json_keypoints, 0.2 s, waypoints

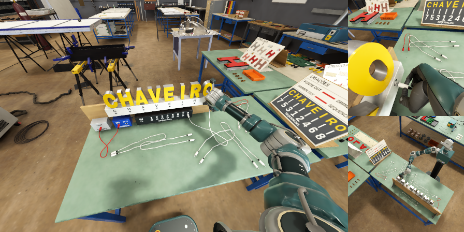R 685 -363 147, 60 25 -76, 1 -95 -30, 2, tips 18 32 106, 19 54 107, 7 44 73, -10 40 65, -21 39 58. Base. Head -11 46. Camera 133 -21 668, 68 -14 -72, -20 -98 0
{"arm": {"points": [612.2, -392.7, 237.8, 684.5, -352.5, 150.2, 684.8, -373.6, 143.6], "thumb": [17.9, 31.6, 106.0], "index": [19.0, 53.6, 107.5], "middle": [6.6, 43.7, 72.7], "ring": [-10.1, 40.3, 65.3], "little": [-21.4, 39.4, 58.4]}, "base": [0.0, 0.0, 0.000], "head": [-0.200, 0.799]}

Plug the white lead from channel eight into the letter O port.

{"arm": {"points": [614.9, -392.1, 241.3, 684.3, -353.5, 150.8, 684.2, -372.6, 144.8], "thumb": [18.6, 38.6, 103.1], "index": [20.0, 45.6, 103.5], "middle": [6.6, 43.7, 69.7], "ring": [-10.1, 40.3, 62.3], "little": [-21.2, 39.4, 56.5]}, "base": [0.0, 0.0, 0.001], "head": [-0.199, 0.799]}
